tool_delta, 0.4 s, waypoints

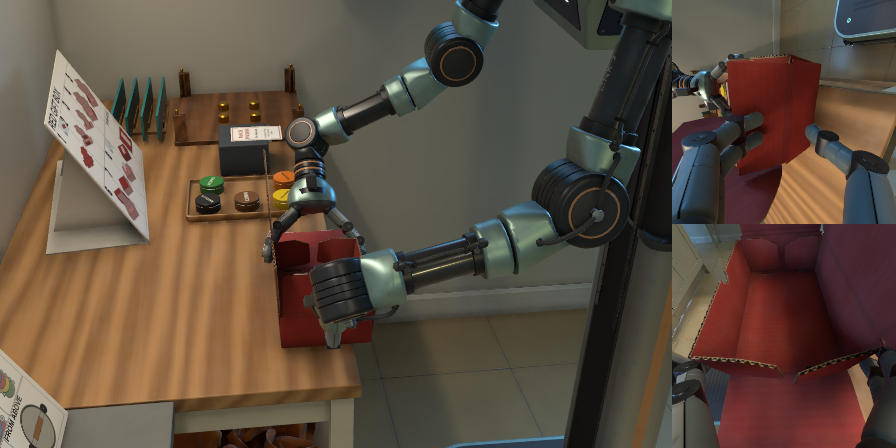R -35 798 1274, 8 63 -78, -99 0 -11, 126, tips 0 -82 140, 12 90 136, -12 86 138. L -11 739 1029, -8 65 75, 7 76 -65, 45, tips 0 32 145, 12 -30 147, -12 -30 147. Base. Camera 834, 0 50 87, 100 0 0

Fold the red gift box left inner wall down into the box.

R500500500t500501500i500499500m500499500 L501485528493500500501t500500500i500500499m500499500 B500500500
